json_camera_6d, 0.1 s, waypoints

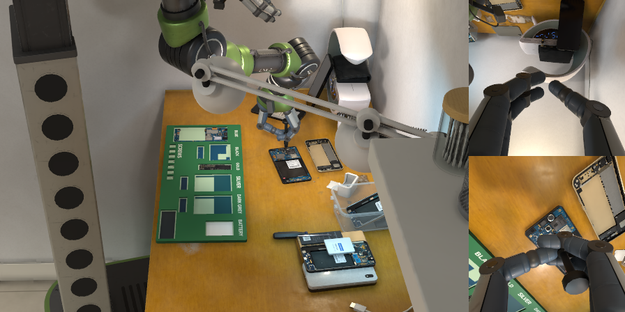R 114 -43 1785, 14 83 55, 93 7 -35, 0, tips 0 4 125, 12 -2 128, -12 3 128. L 95 -357 1783, 76 57 31, 8 -55 83, 4, tips 0 11 146, 12 -10 147, -12 -10 147. Base. Camera 1054, 0 -81 -58
{"right": {"position": [0.114, -0.043, 1.785], "rotation": [0.325, -0.560, 0.762, 0.935, 0.069, -0.348], "gripper": 0.000, "thumb": [0.000, 0.004, 0.125], "index": [0.012, -0.002, 0.128], "middle": [-0.012, 0.003, 0.128]}, "left": {"position": [0.095, -0.357, 1.783], "rotation": [-0.642, 0.609, 0.466, 0.078, -0.552, 0.830], "gripper": 0.004, "thumb": [0.000, 0.011, 0.146], "index": [0.012, -0.010, 0.147], "middle": [-0.012, -0.010, 0.147]}, "base": [0.000, 0.000, 0.000]}

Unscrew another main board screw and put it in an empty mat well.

{"right": {"position": [0.116, -0.033, 1.773], "rotation": [-0.535, -0.500, 0.681, 0.837, -0.421, 0.350], "gripper": 0.000, "thumb": [0.000, 0.019, 0.111], "index": [0.012, -0.017, 0.118], "middle": [-0.012, -0.008, 0.119]}, "left": {"position": [0.095, -0.357, 1.783], "rotation": [-0.642, 0.609, 0.466, 0.078, -0.553, 0.830], "gripper": 0.005, "thumb": [0.000, 0.012, 0.146], "index": [0.012, -0.011, 0.147], "middle": [-0.012, -0.010, 0.146]}, "base": [0.000, 0.000, 0.000]}
